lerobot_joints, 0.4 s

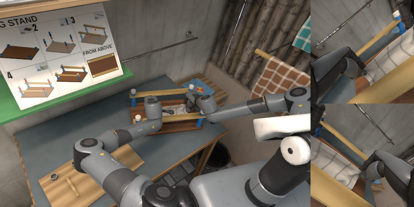R joints 81 60 -107 105 16 -49 108, 664 -134 915, 27 0 -96, 96 0 27, 0, tips 14 42 124, 24 51 125, 6 51 125, -13 48 120. L joints 63 50 -82 98 18 -51 84, 675 65 911, 26 -4 -97, -95 15 -26, 0, tips 16 -39 124, 24 -50 125, 6 -48 125, -13 -48 121. Torso joints 659. Base. Camera -51 303 1730, 66 -23 -71, -27 -96 7
{"right_j1.pos": 80.9, "right_j2.pos": 59.6, "right_j3.pos": -106.9, "right_j4.pos": 104.9, "right_j5.pos": 16.5, "right_j6.pos": -49.1, "right_j7.pos": 108.1, "right_grip.pos": 0, "right_thumb_x.pos": 14.4, "right_thumb_y.pos": 42.3, "right_thumb_z.pos": 123.6, "right_index_x.pos": 23.8, "right_index_y.pos": 50.5, "right_index_z.pos": 125.0, "right_middle_x.pos": 5.6, "right_middle_y.pos": 51.3, "right_middle_z.pos": 125.2, "right_ring_x.pos": -12.6, "right_ring_y.pos": 47.6, "right_ring_z.pos": 120.5, "left_j1.pos": 62.6, "left_j2.pos": 49.6, "left_j3.pos": -81.6, "left_j4.pos": 98.3, "left_j5.pos": 17.9, "left_j6.pos": -50.7, "left_j7.pos": 84.0, "left_grip.pos": 0, "left_thumb_x.pos": 16.4, "left_thumb_y.pos": -38.8, "left_thumb_z.pos": 124.3, "left_index_x.pos": 23.7, "left_index_y.pos": -49.9, "left_index_z.pos": 124.7, "left_middle_x.pos": 5.6, "left_middle_y.pos": -48.0, "left_middle_z.pos": 125.0, "left_ring_x.pos": -12.6, "left_ring_y.pos": -47.9, "left_ring_z.pos": 121.1, "t1.pos": 659.3, "forward.pos": 0.0, "left.pos": 0.0, "turn_left.pos": 0.0}

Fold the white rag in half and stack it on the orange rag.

{"right_j1.pos": 79.7, "right_j2.pos": 57.0, "right_j3.pos": -106.7, "right_j4.pos": 100.0, "right_j5.pos": 17.5, "right_j6.pos": -46.4, "right_j7.pos": 107.3, "right_grip.pos": 0, "right_thumb_x.pos": 21.6, "right_thumb_y.pos": 74.3, "right_thumb_z.pos": 107.9, "right_index_x.pos": 21.8, "right_index_y.pos": 30.7, "right_index_z.pos": 116.0, "right_middle_x.pos": 5.6, "right_middle_y.pos": 41.5, "right_middle_z.pos": 119.4, "right_ring_x.pos": -12.1, "right_ring_y.pos": 47.5, "right_ring_z.pos": 120.5, "left_j1.pos": 63.4, "left_j2.pos": 46.6, "left_j3.pos": -82.8, "left_j4.pos": 92.8, "left_j5.pos": 19.2, "left_j6.pos": -48.6, "left_j7.pos": 83.5, "left_grip.pos": 0, "left_thumb_x.pos": 20.7, "left_thumb_y.pos": -71.8, "left_thumb_z.pos": 108.6, "left_index_x.pos": 21.8, "left_index_y.pos": -30.8, "left_index_z.pos": 116.0, "left_middle_x.pos": 5.6, "left_middle_y.pos": -38.3, "left_middle_z.pos": 119.5, "left_ring_x.pos": -13.1, "left_ring_y.pos": -48.0, "left_ring_z.pos": 121.1, "t1.pos": 660.0, "forward.pos": 0.0, "left.pos": 0.0, "turn_left.pos": 0.0}
